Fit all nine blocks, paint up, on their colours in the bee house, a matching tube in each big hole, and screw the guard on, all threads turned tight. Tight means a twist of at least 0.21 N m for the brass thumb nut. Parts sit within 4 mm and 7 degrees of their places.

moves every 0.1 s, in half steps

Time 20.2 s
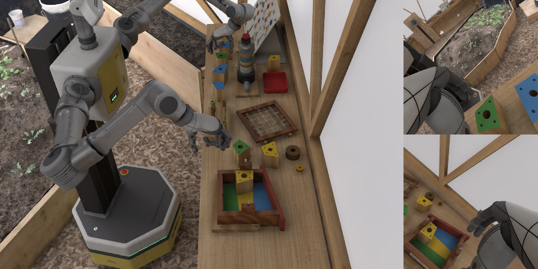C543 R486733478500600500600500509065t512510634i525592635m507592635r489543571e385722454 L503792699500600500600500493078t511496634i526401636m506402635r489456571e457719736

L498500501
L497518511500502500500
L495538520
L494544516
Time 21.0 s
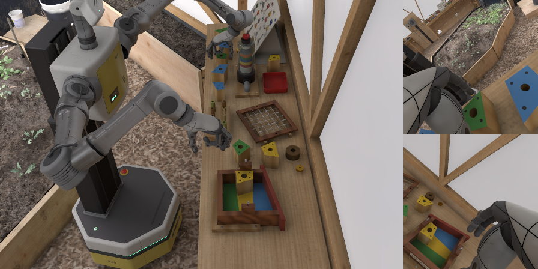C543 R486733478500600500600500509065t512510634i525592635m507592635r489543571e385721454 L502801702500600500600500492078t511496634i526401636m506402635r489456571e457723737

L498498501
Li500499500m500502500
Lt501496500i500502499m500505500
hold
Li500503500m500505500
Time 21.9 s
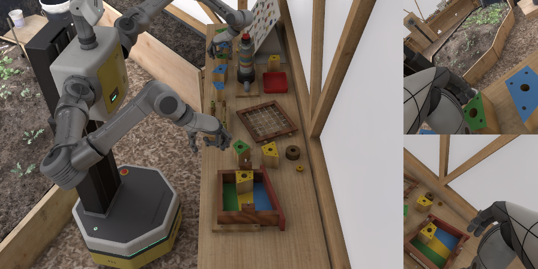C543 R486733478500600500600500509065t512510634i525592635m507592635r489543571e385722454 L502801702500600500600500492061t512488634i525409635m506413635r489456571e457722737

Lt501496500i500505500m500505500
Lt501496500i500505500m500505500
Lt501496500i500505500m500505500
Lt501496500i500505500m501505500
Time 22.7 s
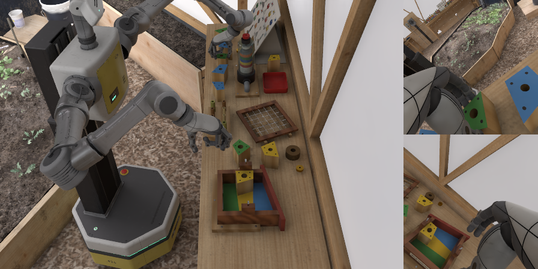C543 R486733478500600500600500509065t512510634i525592635m507592635r489543571e385722454 L502801702500600500600500492049t513484634i526416635m507422636r489456571e457722737

Lt502477496i499510499m500508497
Lt502478496i499510499m500510497r500500497
Lt502478496i499512499m500512497r500500497
Lt502478496i499513498r500500497
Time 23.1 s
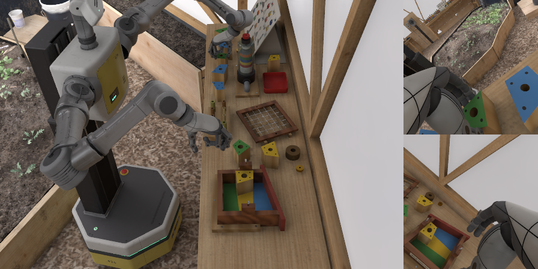C543 R486733478500600500600500509065t512510634i525592635m507592635r489543571e385722454 L502801702500600500600500492045t513481634i526418636m507422635r489456567e457722737

Lt502478496i499512498r500500497
Lt502477496r500499497
Lt502477495r500499497
L498494501t502477495r500499497
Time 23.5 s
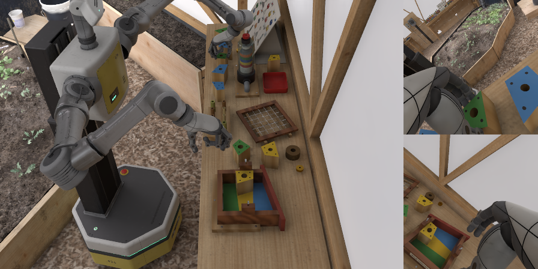C543 R486733478500600500600500509065t512510634i525592635m507592635r489543571e385722454 L502801702500600500600500492045t513481634i526418636m507423635r489455563e457723737

L498476501t502477495r500499497
L498452499t502477495
L498424499t502477495r500499499
L497406497t502477495r500499499
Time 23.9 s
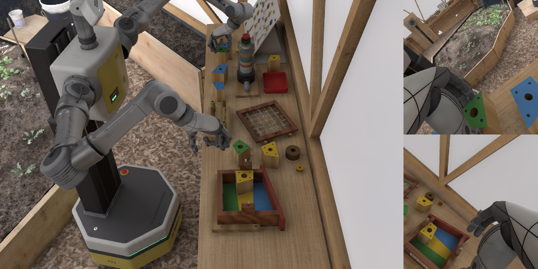C543 R486733478500600500600500509065t512510634i525592635m507592635r489543571e385721454 L502789702501600500600499492045t513481634i526418636m507423635r489454561e456719738

L496404487500496500500t502477495
L498416470501492502500t502477495e507474488
L498442442501484502500t502477495e521482479
L499466417500478500500t502477495e532492474
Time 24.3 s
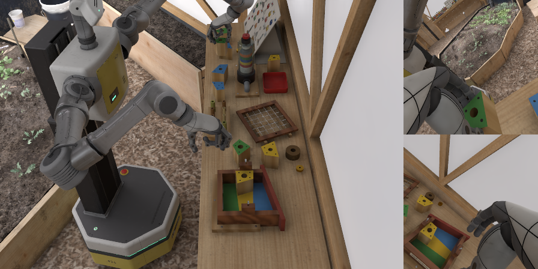C543 R486733478500600500600500509065t512510634i525592635m507592635r489543571e385722454 L502775693500600500600500500045t513481634i526418636m507423635r489454560e456714736

L497486395500472500500t502477495e541500468
L496498378498468501500t502477495e547504462
L496502370498464501500t502477495e550506457
L496502368498464501500t502477495e549506455
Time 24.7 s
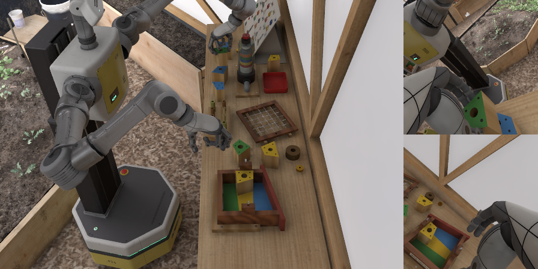C543 R486733478500600500600500509065t512510634i525592635m507592635r489543571e385722454 L502774668500600501597500523045t513481634i526418636m507423635r489454560e464714729

L496502368498464499500t502477495e549508453
L496502370496464499500t502477495e546506451
L496502370496464499500t502477495e545504448
L496502370498464499500t502477495e546506443
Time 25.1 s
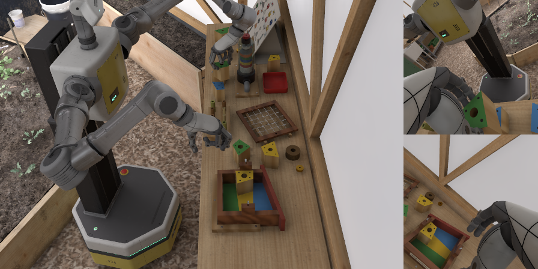C543 R486733478500600500600500509065t512510634i525592635m507592635r489543571e384721454 L502774641500600501588499547045t513481634i526418636m507423635r489454560e474714719

L498504370498464499500t502477495e545504439
L497502368496464499500t502477495e542500436
L496502368496464499500t502477495e541502432
L496502370498464499500t502477495e538500429
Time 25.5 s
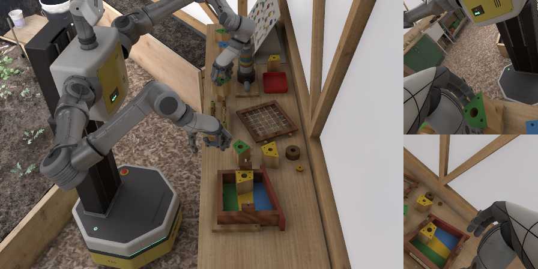C543 R486733478500600500600500509065t512510634i525592635m507592635r489543571e384721454 L501775614500600501574499568045t513481634i526418636m507423635r489454560e482714706

L496502370498464499500t502477495e535496426
L496502370496464499500t502477495e533496420
L496502370495464497500t502477495e530492415
L497502372497464497500t502477495e525490412
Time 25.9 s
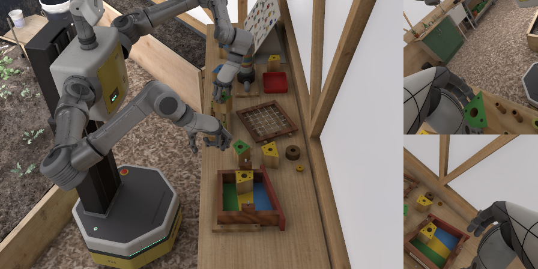C543 R486733478500600500600500509065t512510634i525592635m507592635r489543571e384721454 L501776587500600501554499584045t513481634i526418636m507423635r489454560e489712689

L496502370497464497500t502477495e521486405
L498502370496464499500t502477495e516482396
L498502370496464499500t502477495
L497502372497464497500t502477495
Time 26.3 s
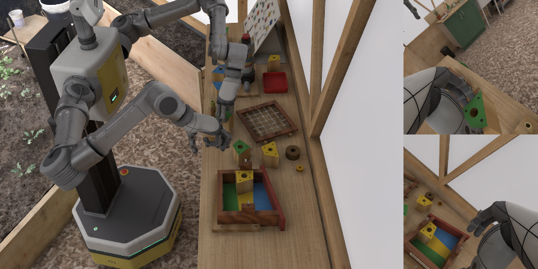C543 R486733478500600500600500509065t512510634i525592635m507592635r489543571e384721454 L501776559499600501531499595045t513481634i526418636m507423635r489454560e492708668

L497502372497464497500t502477495e494474383
L497502372497464497500t502477495e483470376
L496502370497464497500t502477495e476478372
L496502370497464497500t502477495e467484370
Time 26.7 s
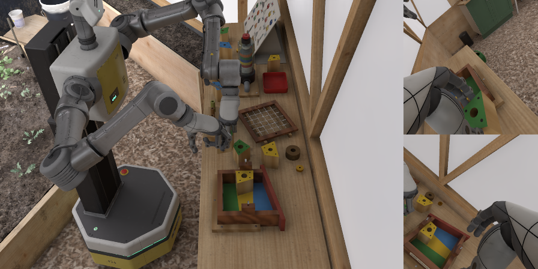C543 R486733478500600500600500509065t512510634i525592635m507592635r489543571e384721454 L501777532500600501506499600045t513481634i526418636m507423635r489454560e489702644

L497500374497466497500t502477495e460492368
L498500378497468497500t502477495e454502374
L497502397497472497500t502478495e454510390
L497502418495476497500t502478495e461514413
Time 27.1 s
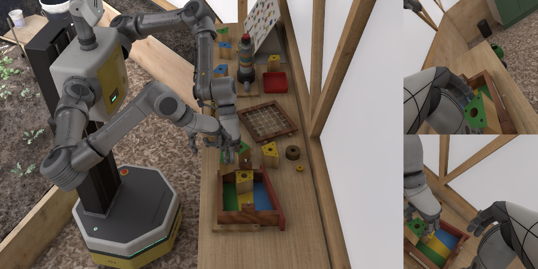C543 R486733477500600500600500509065t512510634i525592635m507592635r489543571e385721454 L501778509500600501484499599045t513481634i526418636m507423635r489454560e480701619

L500506448497484497500t502477495e473518441
L501512473498492499500t502477496e486520465
L500510492t502477496
Lt502478496
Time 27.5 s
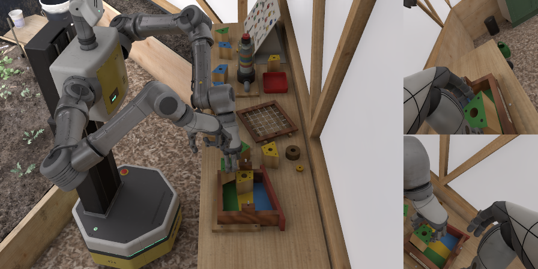C543 R486733478500600500600500509065t512510634i525592635m507592635r489543571e385721454 L501779503500600500479500598045t513481634i526418636m507423635r489454560e477703611

Lt502477495
Lt502477495
Lt502477495
Lt502477495
Lt502477495
L497498505t502477495
Lt502477496
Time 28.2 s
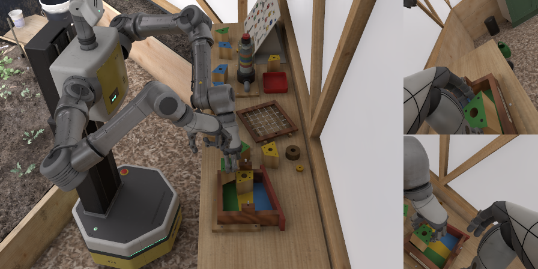C543 R486733478500600500600500509065t512510634i525592635m507592635r489543571e385721454 L501780503500600500479500598045t513481634i526418636m507423635r489454560e477703611

Lt502477496
Lt502477495
Lt502477495
L500498506t502477495
L504500507498498501500t502477495
L504502507t502477495m499511496
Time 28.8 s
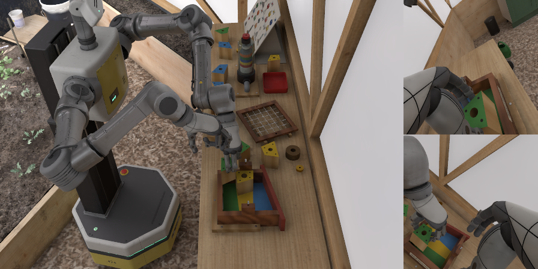C543 R486733478500600500600500509065t512510634i525592635m507592635r489543571e385721454 L501780503500600499478501598045t513481634i526418636m507423635r489454560e477703611

L502500506t502477495
Lt502477495
Lt502477496
Lt502477496
L497498503t502477496
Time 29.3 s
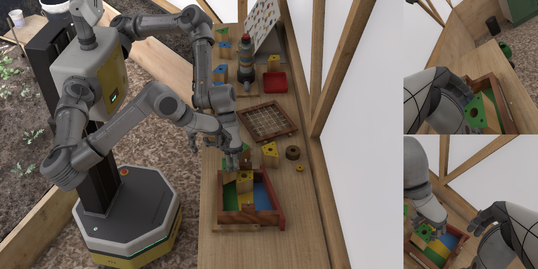C543 R486733478500600500600500509065t512510634i525592635m507592635r489543571e385721454 L502780504500600499478501598045t513482634i526418636m507423635r489454560e477703612

L497502503501500502500t502477496
L499506502t502477495
L499510502t502477495
L499508502t502477495
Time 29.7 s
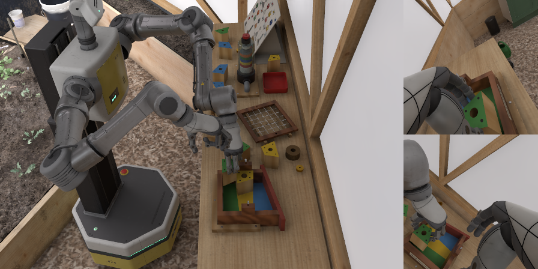C543 R486733478500600500600500509065t512510634i525592635m507592635r489543571e385721454 L502782504499600500478500598045t513481634i526418636m507423635r489454560e478705611

L497504503t502477495
Lt501477496
Lt501477496
Lt501477495
L497506503t501477495
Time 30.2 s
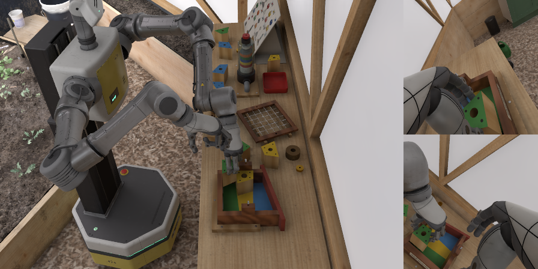C543 R486733478500600500600500509065t512510634i525592635m507592635r489543571e385721454 L502783504499600500478500598045t513482634i526418636m507423635r489454560e478705611

L497520503t501477495
L497534505t501477495
L499542504t501477495
L497542505t501477495
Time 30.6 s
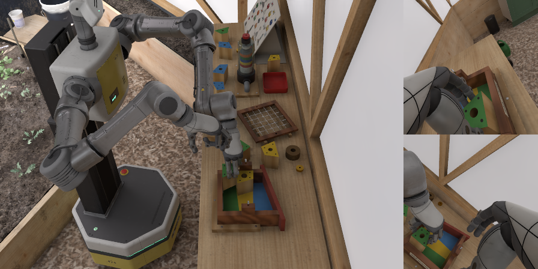C543 R486733478500600500600500509065t512510634i525592635m507592635r489543571e385721454 L502789504499600500478500598045t513482634i526418636m507423635r489454560e478708610

L497540505500502500500t501477495e499526490
L495534505t501477495
L497526503t501477495
L497514503t501477495
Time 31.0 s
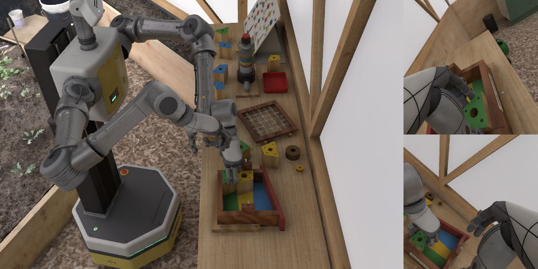C543 R486733478500600500600500509065t512510634i525592635m507592635r489543571e385721454 L501796504499600500479500598045t513481634i526418636m507423635r489454560e478712609

Lt501477495
L497498505t501477495
Lt501477495
Lt501477495m500510497
Lt500488498i500506499m500505498
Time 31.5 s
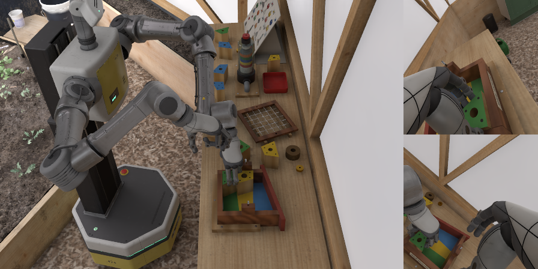C543 R486733478500600500600500509065t512510634i525592635m507592635r489543571e385721454 L501798504499600500479500598045t513482634i526418636m507422635r489454560e478712609

Lt500501500i500501500m500501500
Li500499500m499500500
Lm500499500
Lt500500499i500499500
Lt500501500i500499500m500499500
